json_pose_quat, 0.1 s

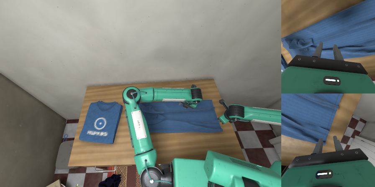R 468 -224 109, 21 -9 -97, 58 -79 20, 37. L 540 45 150, 18 14 -97, -40 -89 -21, 37. Base. Camera 57 242 1049, 53 11 -84, 9 -99 -8
{"right": {"position": [0.468, -0.224, 0.109], "rotation": [0.079, 0.942, 0.314, 0.087], "gripper": 0.037}, "left": {"position": [0.540, 0.045, 0.150], "rotation": [0.091, -0.970, 0.215, -0.075], "gripper": 0.037}, "base": [0.000, 0.000, 0.000]}

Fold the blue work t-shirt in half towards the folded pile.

{"right": {"position": [0.462, -0.225, 0.108], "rotation": [0.064, 0.960, 0.264, 0.068]}, "left": {"position": [0.555, 0.005, 0.143], "rotation": [0.073, -0.982, 0.163, -0.065]}}
